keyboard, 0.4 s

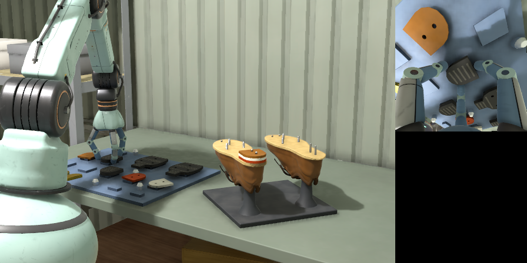R -278 483 1748, 0 100 1, 99 0 -12, 59, tips 0 -38 146, 32 18 146, -32 18 146. Base. Camera 1295, 0 23 97, 100 1 0

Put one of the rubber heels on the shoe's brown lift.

> x22 thumb 0 9 -2 index -12 -7 -4 middle 13 -7 -4
